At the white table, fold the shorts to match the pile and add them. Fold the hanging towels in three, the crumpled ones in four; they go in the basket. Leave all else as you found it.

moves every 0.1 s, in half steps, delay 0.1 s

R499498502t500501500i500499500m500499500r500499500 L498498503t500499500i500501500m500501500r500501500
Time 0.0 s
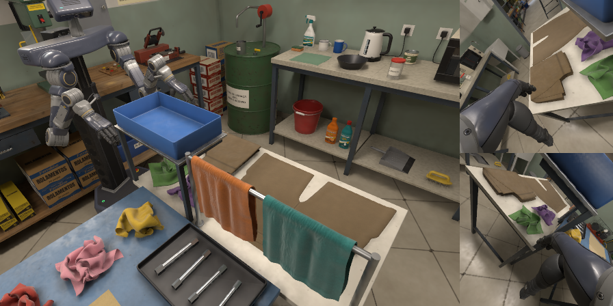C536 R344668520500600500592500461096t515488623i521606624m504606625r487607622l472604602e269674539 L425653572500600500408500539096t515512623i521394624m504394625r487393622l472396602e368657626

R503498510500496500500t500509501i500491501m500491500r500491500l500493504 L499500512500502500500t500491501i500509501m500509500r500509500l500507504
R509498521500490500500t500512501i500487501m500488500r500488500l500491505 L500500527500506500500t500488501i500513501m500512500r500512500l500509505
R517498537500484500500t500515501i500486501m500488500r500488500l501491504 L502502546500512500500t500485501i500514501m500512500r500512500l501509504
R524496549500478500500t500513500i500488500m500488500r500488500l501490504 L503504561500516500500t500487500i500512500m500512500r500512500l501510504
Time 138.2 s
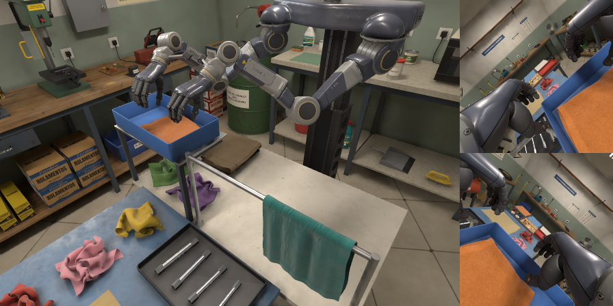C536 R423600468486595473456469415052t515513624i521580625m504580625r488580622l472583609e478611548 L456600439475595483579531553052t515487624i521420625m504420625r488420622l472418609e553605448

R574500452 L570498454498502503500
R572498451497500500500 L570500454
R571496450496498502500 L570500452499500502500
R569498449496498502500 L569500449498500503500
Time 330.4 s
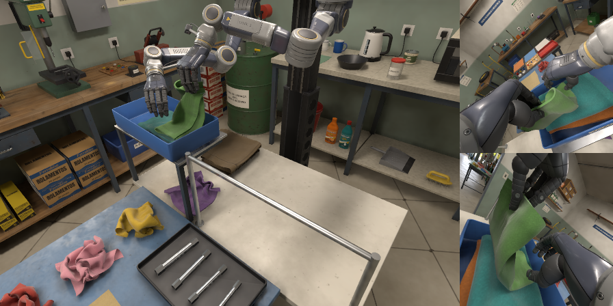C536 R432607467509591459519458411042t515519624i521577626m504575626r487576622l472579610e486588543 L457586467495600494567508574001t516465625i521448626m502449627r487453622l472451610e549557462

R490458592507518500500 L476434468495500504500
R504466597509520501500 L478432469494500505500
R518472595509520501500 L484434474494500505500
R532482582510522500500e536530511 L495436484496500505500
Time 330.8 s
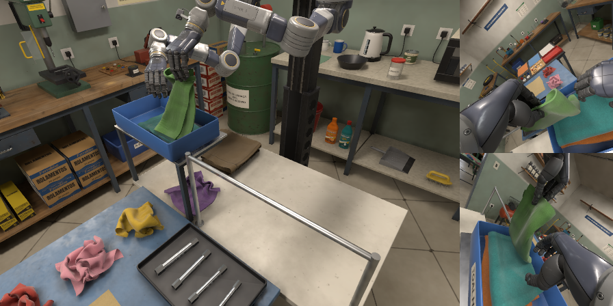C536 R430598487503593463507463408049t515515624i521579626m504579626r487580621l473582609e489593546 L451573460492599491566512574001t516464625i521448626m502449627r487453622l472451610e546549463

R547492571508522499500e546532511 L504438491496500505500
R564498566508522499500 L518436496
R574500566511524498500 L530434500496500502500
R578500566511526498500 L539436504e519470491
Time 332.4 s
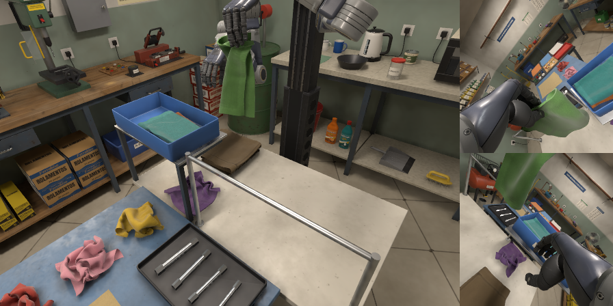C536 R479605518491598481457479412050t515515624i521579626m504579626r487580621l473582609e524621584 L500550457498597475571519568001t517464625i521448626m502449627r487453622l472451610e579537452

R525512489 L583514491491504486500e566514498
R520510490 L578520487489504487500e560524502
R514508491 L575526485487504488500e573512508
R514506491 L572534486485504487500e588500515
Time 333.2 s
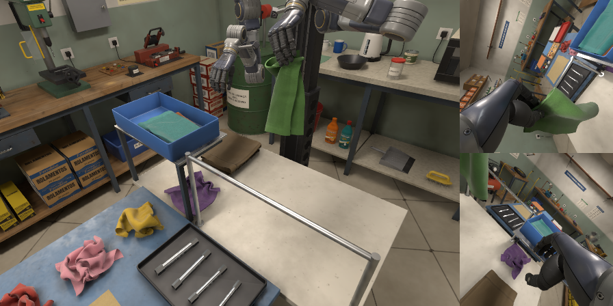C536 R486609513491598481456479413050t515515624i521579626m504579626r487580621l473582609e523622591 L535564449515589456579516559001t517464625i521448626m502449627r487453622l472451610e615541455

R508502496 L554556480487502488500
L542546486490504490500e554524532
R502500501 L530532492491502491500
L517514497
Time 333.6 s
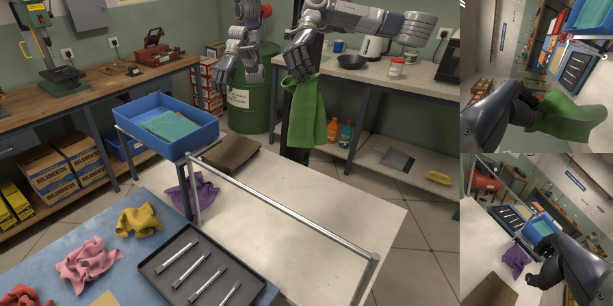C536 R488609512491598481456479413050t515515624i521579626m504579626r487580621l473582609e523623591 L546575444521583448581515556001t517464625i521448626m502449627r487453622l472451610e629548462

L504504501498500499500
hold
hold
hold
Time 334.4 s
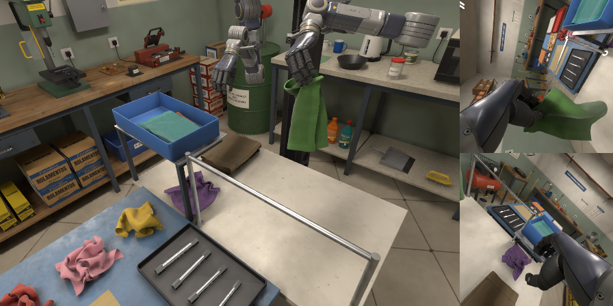C536 R488609512491598481456479413050t515515624i521579626m504579626r487580621l473582609e523623591 L547577444522582447581514556001t517464625i521448626m502449627r487453622l472451610e632549464

hold
L499498504
L499498504
hold
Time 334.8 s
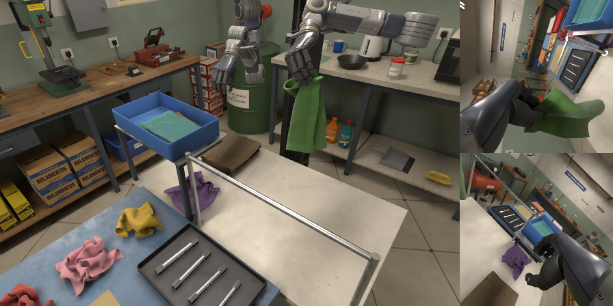C536 R488609512491598481456479413050t515515624i521579626m504579626r487580621l473582609e523623591 L547577444522582447581514556001t517464625i521448626m502449627r487453622l472451610e631549463

hold
hold
hold
hold
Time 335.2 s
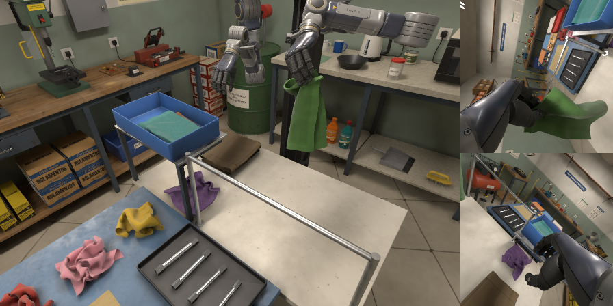C536 R488609512491598481456479413050t515515624i521579626m504579626r487580621l473582609e523623591 L547577444522582447581514556001t517464625i521448626m502449627r487453622l472451610e631549463

hold
hold
hold
hold
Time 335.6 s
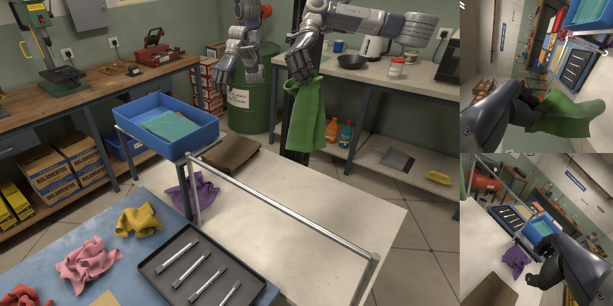C536 R488609512491598481456479413050t515515624i521579626m504579626r487580621l473582609e523623591 L547577444522582447581514556001t517464625i521448626m502449627r487453622l472451610e631549463

hold
hold
hold
hold
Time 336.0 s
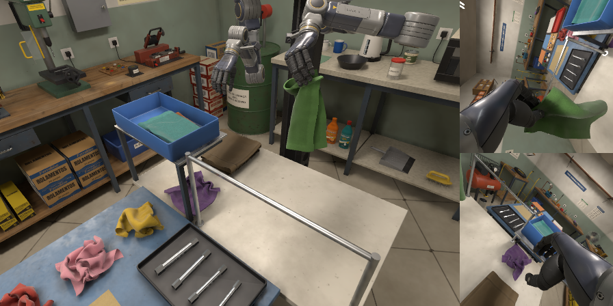C536 R488609512491598481456479413050t515515624i521579626m504579626r487580621l473582609e523623591 L547577444522582447581514556001t517464625i521448626m502449627r487453622l472451610e631549463

hold
hold
R500500503 L499500504
R500508503e506506499 L499506504e502510501
R499520504e507518497 L499518504e502522501
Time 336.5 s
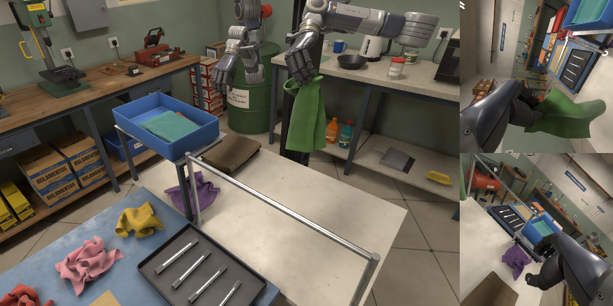C536 R488609511491598481456479413050t515515624i521579626m504579626r487580621l473582609e523623591 L547577444522582447581514556001t517464625i521448626m502449627r487453622l472451610e631549463

R501532506e502532497 L500530503e502532501
R500540503e500540497 L500540503e502542501
R500548503e495544506 L500548503e502548501
R500554503e492544514 L499552504e502550501
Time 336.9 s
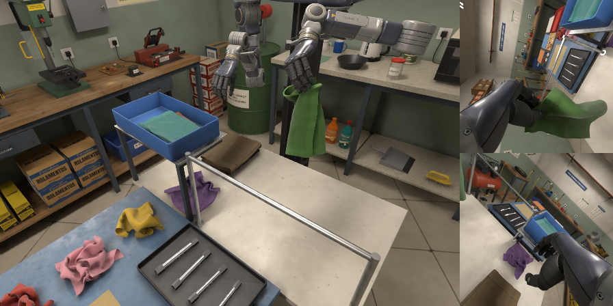C536 R488616512491598481456479413050t515515624i521579626m504579626r487580621l473582609e524629591 L547583444522582447581514556001t517464625i521448626m502449627r487453622l472451610e631556464

R500548503e497542508 L499546504e500546500
R499540504e501540498 L499540504e500542500
R499538504e501540496 L499538504e500542500
R500540503e500542497 L499540504e500542500
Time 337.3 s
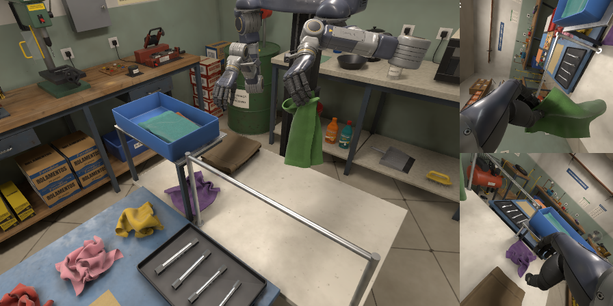C536 R488627512491598481456479413050t515515624i521579626m504579626r487580621l473582609e523638593 L547594444522582447581514556001t517464625i521448626m502449627r487453622l472451610e632566464

R500542503e501542498 L500540503e502542501
R499542504e501542498 L500540503e502542501
R499540504e501542496 L499538504e500542500
R500540503e500542497 L499540504e500544500
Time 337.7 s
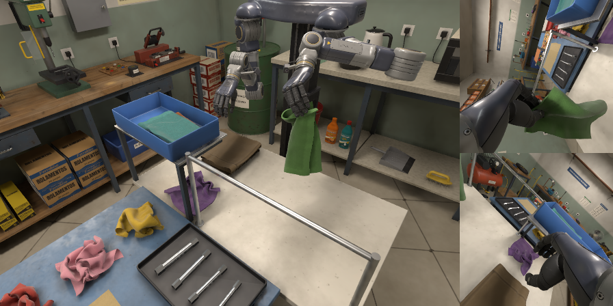C536 R488636512491598481456479413050t515515624i521579626m504579626r487580621l473582609e523648593 L547604444522582447581514556001t517464625i521448626m502449627r487453622l472451610e632575464

R500540503e502540497 L500538503e500542500
R500540503e502540497 L500538503e502540501
R500538503e501540496 L500538503e500540500
R500538503e501540496 L499538504e500540500
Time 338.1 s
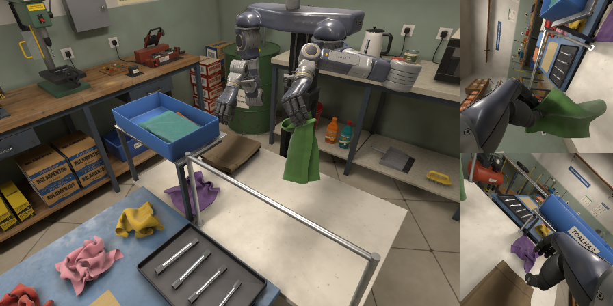C536 R488645512491598481456479413050t515515624i521579626m504579626r487580621l473582609e523657593 L547613444522582447581514556001t517464625i521448626m502449627r487453622l472451610e632584464

R500536503e502540494 L499536504e500540500
R500530503e507538483 L499528504e500534500
R499518504e507526483 L500516503e500522500
hold
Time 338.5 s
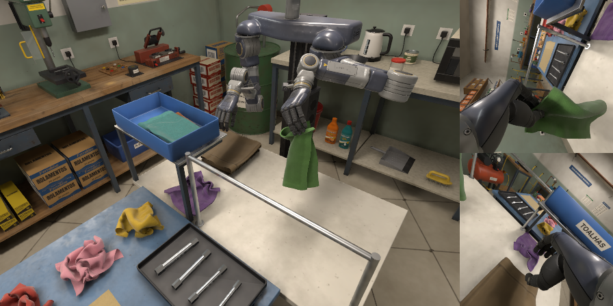C536 R488653512491598481456479413050t515515624i521579626m504579626r487580621l473582609e524666592 L547621444522582447581515556001t517464625i521448626m502449627r487453622l472451610e631593464

hold
hold
R500502503 L499500504
hold
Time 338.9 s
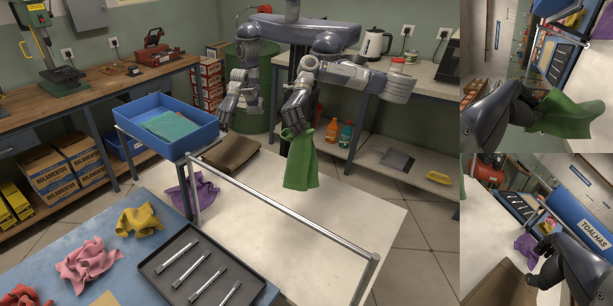C536 R488654512491598481456479413050t515515624i521579626m504579626r487580621l473582609e524667591 L547621444522582447581514556001t517464625i521448626m502449627r487453622l472451610e631594463

hold
hold
hold
hold
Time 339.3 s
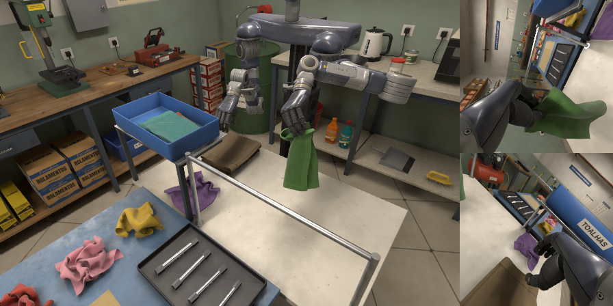C536 R488654512491598481456479413050t515515624i521579626m504579626r487580621l473582609e524667591 L547621444522582447581514556001t517464625i521448626m502449627r487453622l472451610e631594463

hold
hold
hold
hold
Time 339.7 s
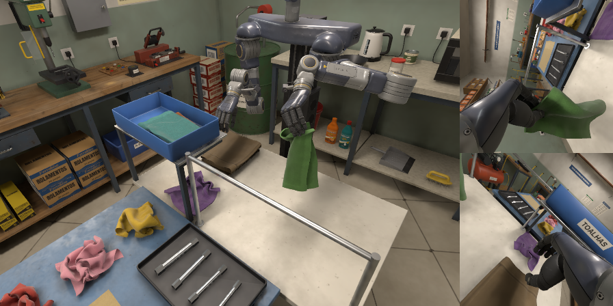C536 R488654512491598481456479413050t515515624i521579626m504579626r487580621l473582609e524667591 L547621444522582447581514556001t517464625i521448626m502449627r487453622l472451610e631594463

hold
hold
hold
hold
L500504510504500505500
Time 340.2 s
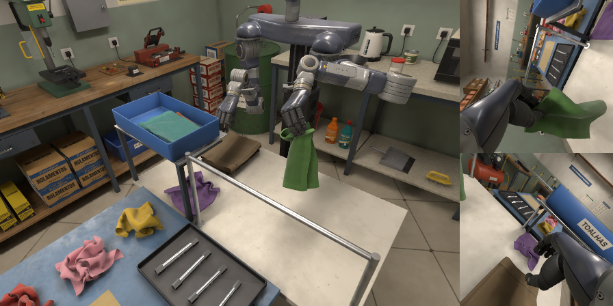C536 R488654512491598481456479413050t515515624i521579626m504579626r487580621l473582609e524667591 L547621444522582447581514556001t517464625i521448626m502449627r487453622l472451610e631594463

L499508514509500509500
L500514520513498512500
L500522524515496516500
L501528526517496517500
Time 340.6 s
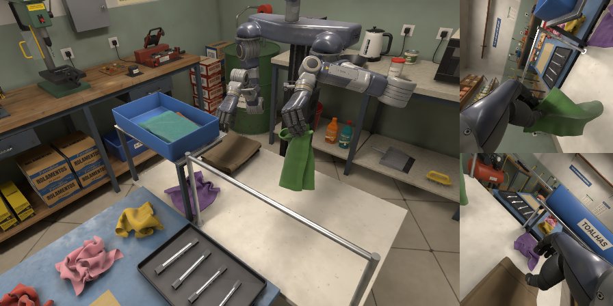C536 R488654512491598481456479413050t515515624i521579626m504579626r487580621l473582609e524667591 L547624447517587454580516558001t517464625i521448626m502449627r487453622l472451610e633597465

L505532524522494518500
L508534523523494519500
L513536519522494518500e533552546
L517540517522492521500e540554561
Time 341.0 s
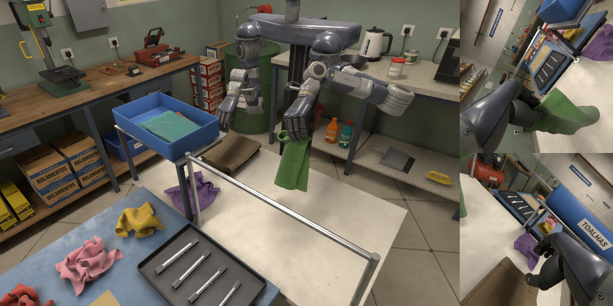C536 R488654512491598481456479413050t515515624i521579626m504579626r487580621l473582609e524667591 L547632452505595469575517564001t517464625i521448626m502449627r487453622l472451610e638608471

L517544517525490523500
L515546516525492520500
L510546510519494514500
L498546496513496507500
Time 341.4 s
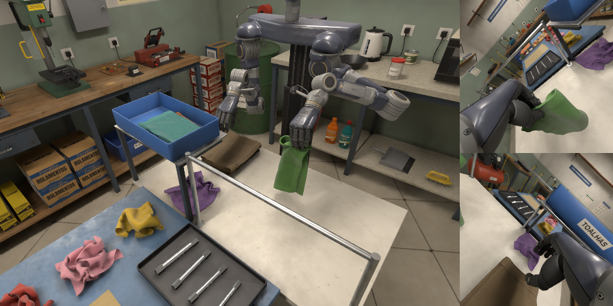C536 R488654512491598481456479413050t515515624i521579626m504579626r487580621l473582609e524667591 L551642455492599486568515572001t516464625i521448626m502449627r487453622l472451610e646621485

L483544483508498499500
L468540469506500495500
L459536458506500495500e460502449
L458534455504500495500e459500451
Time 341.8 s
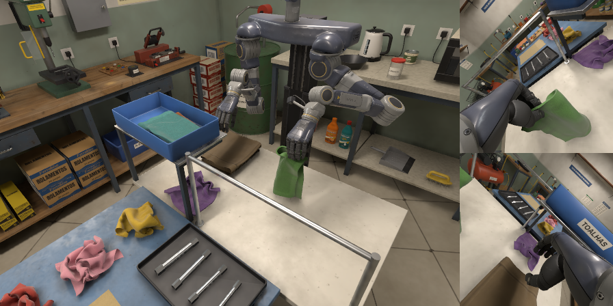C536 R488654512491598481456479413050t515515624i521579626m504579626r487580621l473582609e524667591 L546652450493600493567510574001t516465625i521448626m502449627r487453622l472451610e643627485

L460530456502500497500e460498456
L461526459502498497500
L461526459502498497500
L461530459504500498500
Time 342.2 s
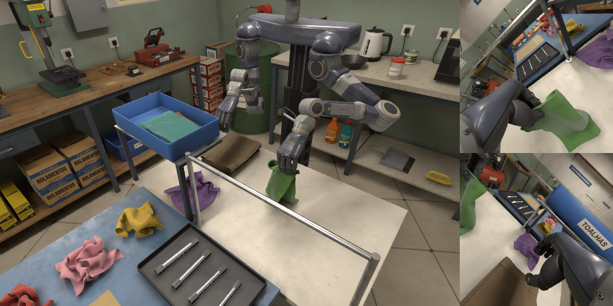C536 R488654512491598481456479413050t515515624i521579626m504579626r487580621l473582609e524667591 L537659440496600496567506574001t516465625i521448626m503449627r487453622l472451610e634627475

L462532460504500498500
L464534461502500497500
L465538463504500495500
L466542465505500496500e459498475
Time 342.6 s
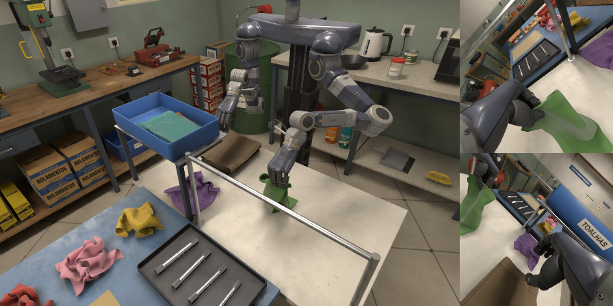C536 R488654512491598481456479413050t515515624i521579626m504579626r487580621l473582609e524667591 L529667431499600499567501574001t516465625i521448626m503449627r487453622l472451610e624628469

L467544467504500498500
L470544466502500497500
L469546468502500497500
L470548471
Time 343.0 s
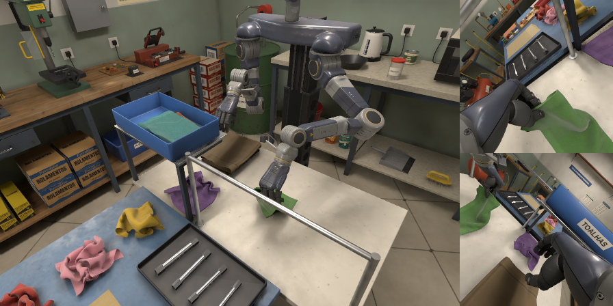C536 R488654512491598481456479413050t515515624i521579626m504579626r487580621l473582609e524667591 L521677423502600503567497574001t516465625i521448626m503449627r487453622l472451610e615628464

L471550472
L474552474501500498500e460508493
L478552476e460506493
L483552483e467510498
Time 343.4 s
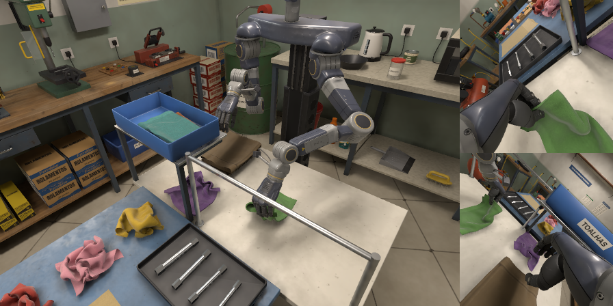C536 R488654512491598481456479413050t515515624i521579626m504579626r487580621l473582609e524667591 L515689416503600504567495574001t516465625i521448626m503449627r487453622l472451610e606631463

L488550489501498498500e472512502
L494542495e477510501
L497530498
L498514499
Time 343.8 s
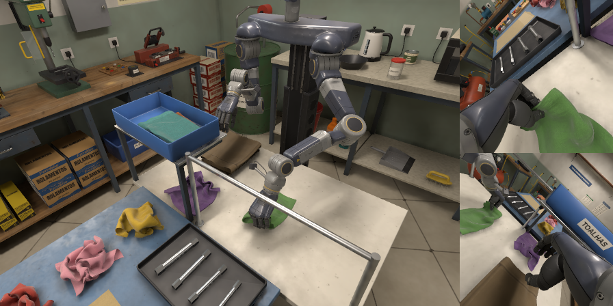C536 R488654512491598481456479413050t515515624i521579626m504579626r487580621l473582609e524667591 L513700414504600505567493574001t516465625i521448626m503449627r487453622l472451610e600633463

L499502502
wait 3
Lt504461480i497522489m502511493r500498500l499498500
Lt501480491i499506496m501498497r499489501l498490501
Lt499504498i499488499m501487499r500479501l499479501
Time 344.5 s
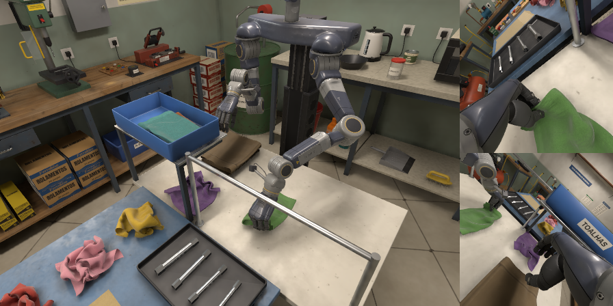C536 R488654512491598481456479413050t515515624i521579626m504579626r487580621l473582609e524667591 L513701413504600505567494574001t516465625i522448626m502450627r487453621l472451610e599634463

Lt498514500i499487499m502481500r499481500l500479500
Lt498517500i499482499m502484499r501491499l501487499
Lt499512501i500488500r501493499l502494499
Lt500503500i500495500m501497500
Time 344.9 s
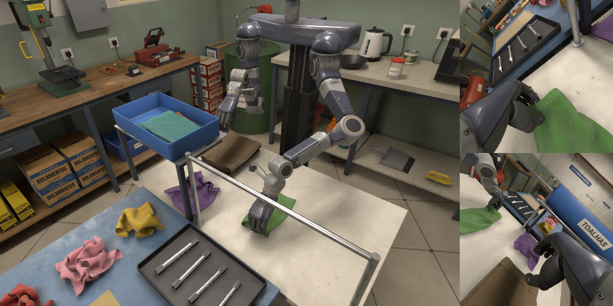C536 R488654512491598481456479413050t515515624i521579626m504579626r487580621l473582609e524667591 L513701413504600505567494574028t515475624i521433625m503431625r487432622l471429610e599634463

hold
hold
Li500501500m500501500
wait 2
L500484503t500506500i500494500m500494500r500494500l500494500
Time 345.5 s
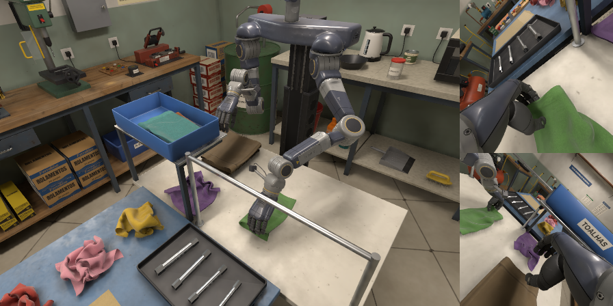C536 R488654512491598481456479413050t515515624i521579626m504579626r487580621l473582609e524667591 L513701413504600505567494574035t515478624i521429625m504428625r488428621l473426610e599634463

L500470503
L502458501496500502500
L503452502495502504500
L513454502495504504500
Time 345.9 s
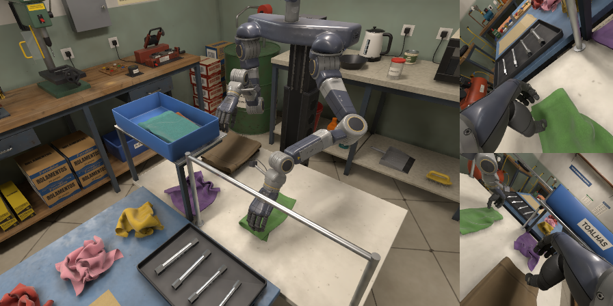C536 R488654512491598481456479413050t515515624i521579626m504579626r487580621l473582609e524667591 L513694413503600503567496574046t515484624i521423625m504423625r488422621l473421610e600632462

L522460504496506505500
L537464507495512506500e549490508
L551466508494518505500
L563472511494520505500
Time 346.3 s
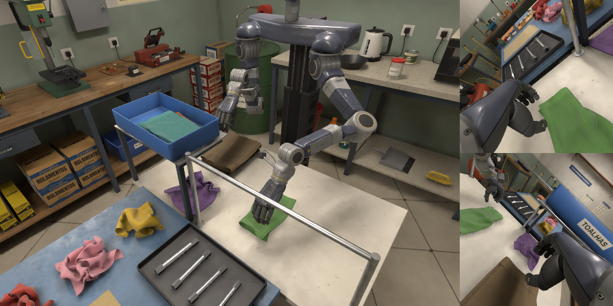C536 R488654512491598481456479413050t515515624i521579626m504579626r487580621l473582609e524667591 L519686414499600499572501569046t515484624i521423625m504422625r488422621l473421610e609631463

L568474515495522506500
L567480516496524505500
L564484514496522505500
L560488516496520505500e553492533
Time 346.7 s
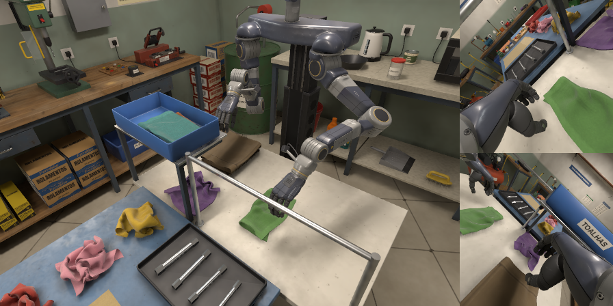C536 R488654512491598481456479413050t515515624i521579626m504579626r487580621l473582609e524667591 L534681416494600496582507556047t515484624i521423625m504422625r488422621l473421610e624630470

L558490519498520503500
L558488519498520503500
L556490521499520504500
L554494522499520504500
